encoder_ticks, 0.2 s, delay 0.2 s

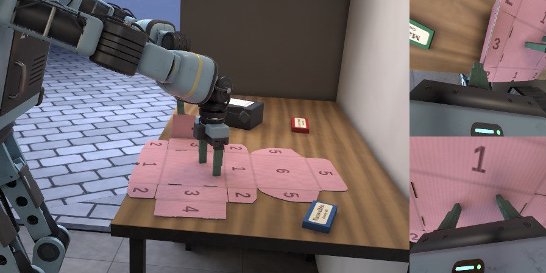R joints 86 -1 -104 48 85 -69 28, 533 -9 15, -1 0 -100, 42 -91 0, 80. L joints 61 57 -64 108 73 -68 46, 437 247 86, 12 -31 -94, 0 -95 31, 0. Torso joints 488. Base. Camera 530 -1164 480, -1 95 -32, 100 3 5
3028,2033,868,2595,3013,1268,2362,80,2737,2695,1322,3277,2875,1279,2569,0,488,0,0,2048

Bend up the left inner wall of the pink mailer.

3011,2021,866,2559,3013,1282,2342,80,2642,2691,1266,3509,2514,1245,2848,0,487,0,0,2048
